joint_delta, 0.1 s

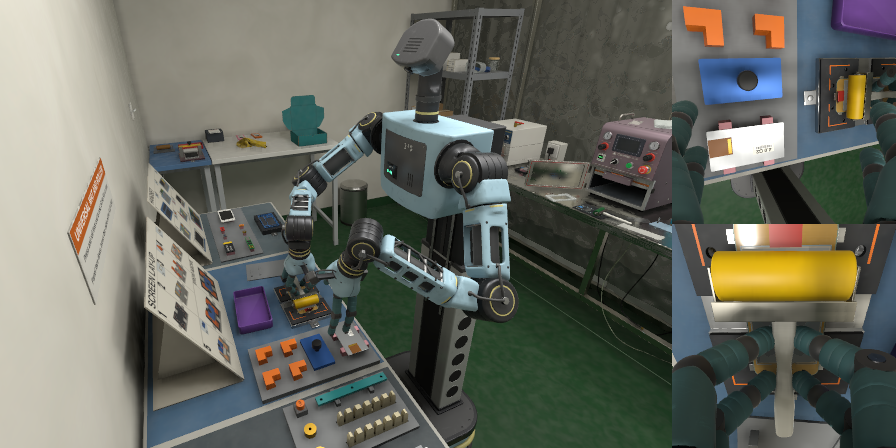R joints 53 14 -77 87 51 -100 69, 423 -34 39, 0 -17 -99, 100 0 0, 6, tips 19 -11 130, 19 11 130, -19 13 131, -19 -13 131. L joints 8 32 -6 126 54 -102 122, 422 196 147, 21 -36 -91, -4 -93 36, 112, tips 19 66 131, 19 -66 131, -19 -66 131, -19 66 131. Torso joints 787. Base. Camera 685 845 708, -36 -82 -45, -92 40 -1

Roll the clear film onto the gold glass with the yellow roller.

R503467495469495498504494t500519490i500470482m500469481r500531482 L501500500500501500500500i500500500m500500500r500500500 B500500500
